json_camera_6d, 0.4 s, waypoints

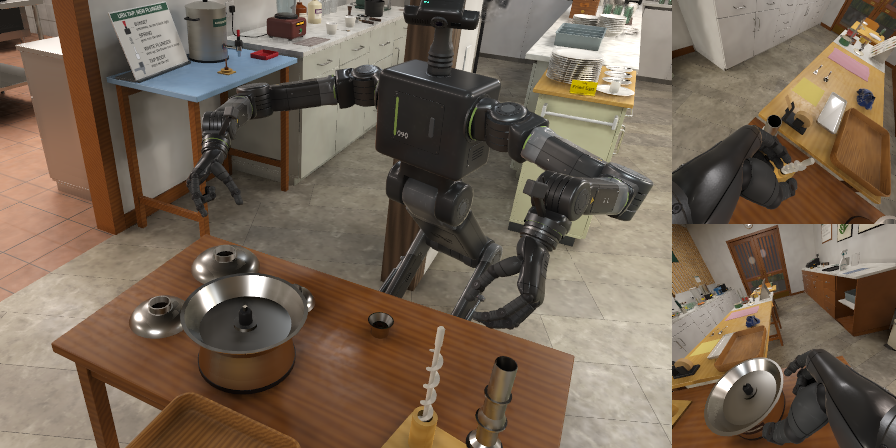R -254 -41 1207, 48 86 -15, -74 31 -60, 49, tips 15 3 125, 15 91 125, 7 44 74, -10 40 66, -21 39 59. L 227 130 877, -80 50 33, -28 -79 54, 21, tips 15 -29 124, 21 -65 126, 4 -65 125, -13 -66 122, -28 -67 109. Base. Camera 856, 5 -86 -50
{"right": {"position": [-0.254, -0.041, 1.207], "rotation": [0.468, -0.403, -0.786, -0.739, 0.309, -0.599], "gripper": 0.049, "thumb": [0.015, 0.003, 0.125], "index": [0.015, 0.091, 0.125], "middle": [0.007, 0.044, 0.074], "ring": [-0.010, 0.040, 0.066], "little": [-0.021, 0.039, 0.059]}, "left": {"position": [0.227, 0.130, 0.877], "rotation": [-0.536, -0.338, -0.774, -0.278, -0.795, 0.540], "gripper": 0.021, "thumb": [0.015, -0.029, 0.124], "index": [0.021, -0.065, 0.126], "middle": [0.004, -0.065, 0.125], "ring": [-0.013, -0.066, 0.122], "little": [-0.028, -0.067, 0.109]}, "base": [0.000, 0.000, 0.000]}

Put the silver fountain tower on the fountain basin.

{"right": {"position": [-0.255, -0.041, 1.207], "rotation": [0.468, -0.402, -0.787, -0.739, 0.310, -0.598], "gripper": 0.049, "thumb": [0.015, 0.004, 0.125], "index": [0.015, 0.091, 0.125], "middle": [0.007, 0.044, 0.075], "ring": [-0.010, 0.040, 0.067], "little": [-0.022, 0.039, 0.059]}, "left": {"position": [0.310, 0.142, 0.788], "rotation": [-0.596, -0.592, -0.542, -0.154, -0.579, 0.801], "gripper": 0.022, "thumb": [0.015, -0.029, 0.124], "index": [0.021, -0.065, 0.126], "middle": [0.004, -0.065, 0.125], "ring": [-0.013, -0.065, 0.121], "little": [-0.028, -0.067, 0.109]}, "base": [0.000, 0.000, 0.000]}
